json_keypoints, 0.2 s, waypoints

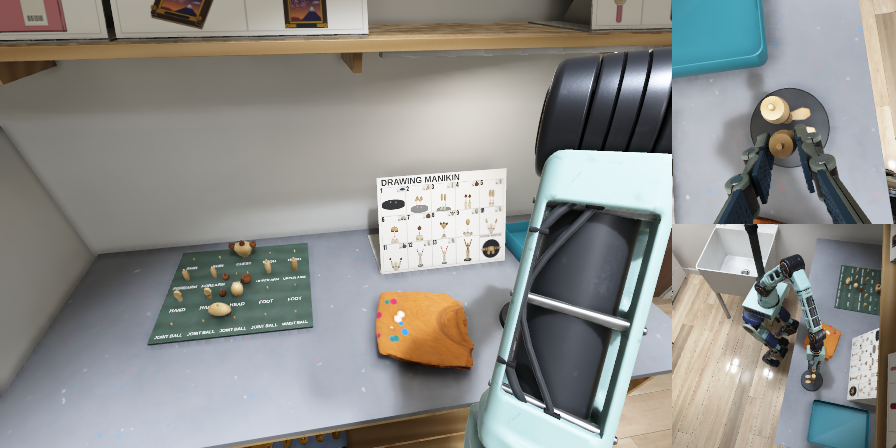R 470 -333 939, 12 -32 -94, -94 -33 0, 25. Base. Head 3 39. Camera 5 140 1492, 78 4 -63, 5 -100 0
{"arm": {"points": [456.5, -294.9, 1051.8, 491.5, -325.6, 938.9, 449.4, -340.4, 938.7]}, "base": [0.0, 0.0, 0.000], "head": [0.050, 0.680]}

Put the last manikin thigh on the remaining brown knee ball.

{"arm": {"points": [456.5, -295.0, 1049.8, 496.3, -323.8, 937.0, 444.5, -342.1, 936.7]}, "base": [-0.2, -0.1, 0.000], "head": [0.052, 0.680]}
